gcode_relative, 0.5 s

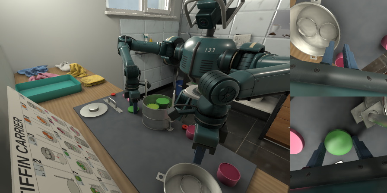R 438 -149 21, -1 1 -100, 34 94 1, 64. L 526 273 109, 0 0 -100, -90 -43 0, 22. Base. Camera 815 368 433, -59 -66 -47, -75 66 1

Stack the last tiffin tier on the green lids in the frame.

T1 G91 G1 X0.0 Y0.1 Z32.0 A-0.3 B-0.4 C1.0 S52.7
